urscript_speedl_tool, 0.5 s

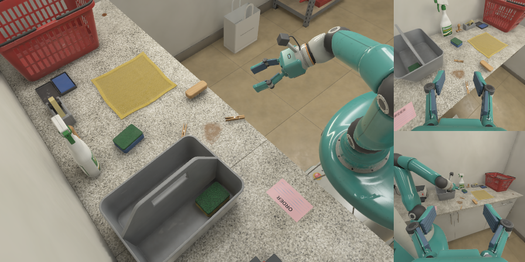R 548 523 845, -93 12 -35, -36 -5 93, 96. L 129 691 647, -85 52 -1, 0 1 100, 61. Camera 958, -6 83 56, 100 7 0

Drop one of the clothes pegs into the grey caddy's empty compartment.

speedl(in_tool([0.000, 0.001, 0.000, 0.00, 0.00, 0.00]), a=5) # right
rq_move(0) # right
speedl(in_tool([-0.159, 0.078, 0.157, 0.18, -0.12, -0.10]), a=5) # left
rq_move(155) # left
